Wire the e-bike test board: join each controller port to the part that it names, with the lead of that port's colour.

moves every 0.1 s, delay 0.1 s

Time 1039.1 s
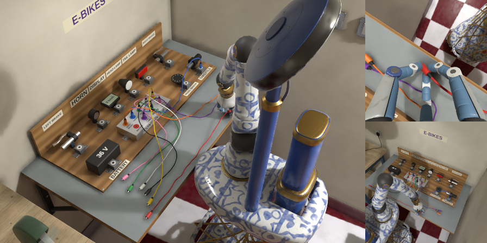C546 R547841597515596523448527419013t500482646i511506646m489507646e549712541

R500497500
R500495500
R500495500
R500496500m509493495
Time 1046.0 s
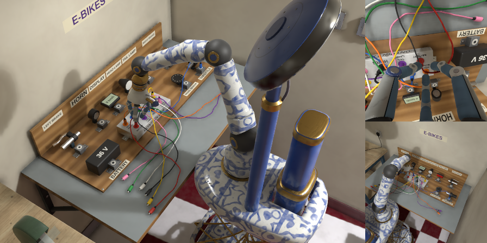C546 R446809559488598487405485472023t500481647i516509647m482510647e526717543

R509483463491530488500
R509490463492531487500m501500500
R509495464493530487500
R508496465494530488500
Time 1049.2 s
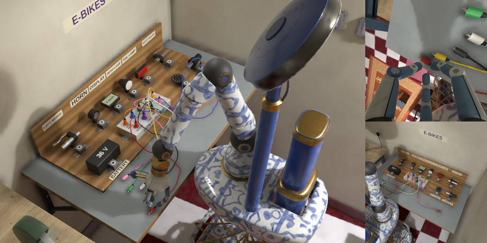C546 R466836469484596478559527576021t500482647i516509647m484509647e520713511

R499514499
R500511500
R500508499
R500505499
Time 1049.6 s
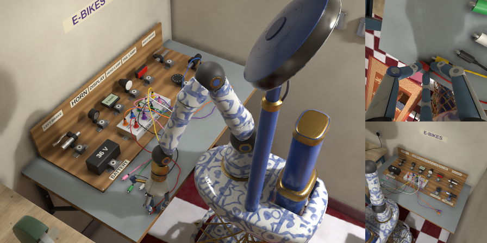C546 R466841469483596478559528576021t500482646i516509647m484509647e516715510

R498505498
R497505496t500498501
R497505496
hold
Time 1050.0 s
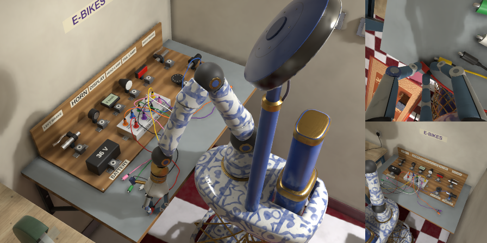C546 R464842467483596477559528576021t500482646i516509647m484509647e515716510

R500503500501500499500
hold
hold
hold
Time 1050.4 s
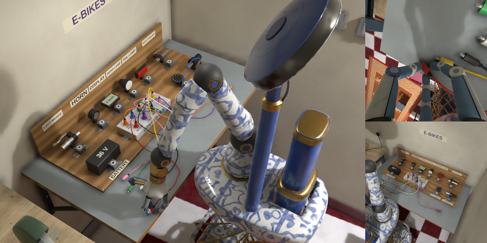C546 R464842467484596478559528576021t500481646i516509647m484509647e515716509

R501502500t500499501i498499500m502499500
R501501500i495497500m505497500
R500500501
R500499501i495497500m505497500
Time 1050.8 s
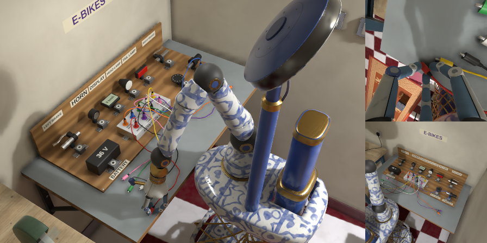C546 R464841467484596478559527576017t500480647i513508647m487507647e515716509

Rt500503499i497498498m503498498
Rt500507497i493496495m507496495
Rt500508497i492495495m508496495
Rt500509496i490495495m509495495
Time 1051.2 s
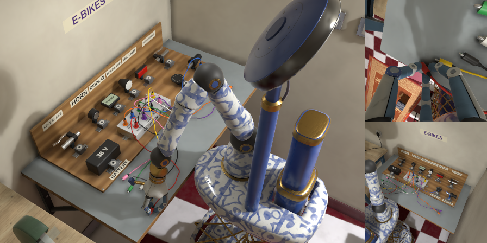C546 R464841467484596478559527576014t500482646i512507646m489506646e515716509

R500499500t500510496i490494495m510495495
R500497500t500510496i489493494m511494494
R500496500
R500496500i488493493m511494494
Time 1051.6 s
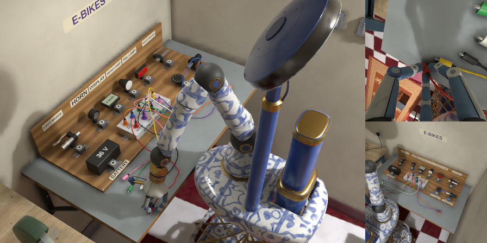C546 R464840467484596478559527576009t500484645i510506646m491506645e516715509

R500497500
Ri490494494
hold
hold
R501486503t500513494i485492491m515491491
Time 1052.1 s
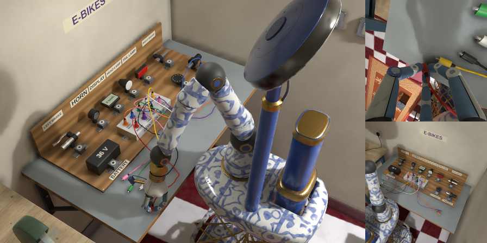C546 R464839467484596478559527576009t500484646i510505645m491505645e517715510

R501471506500499500500t500515493i483490489m517490489
R499458511501497501500t500515492i482490488m517489488
R496453517503493501500m518489488
R492454522506485503500
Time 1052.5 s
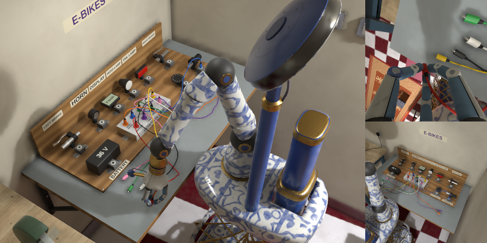C546 R464826471484596479556527578008t500485645i509506645m491505645e531710512

R488458525509477504500i482489488
R485465527510474504500
R482472528511473504500
R480478528511473504500
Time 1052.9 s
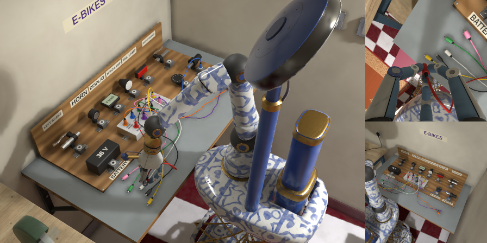C546 R459809482484598485525518595008t500485645i509505645m491505645e538708512

R478484527511473504500
R476489526511473503500
R475493526511473502500
R474497526511473501500
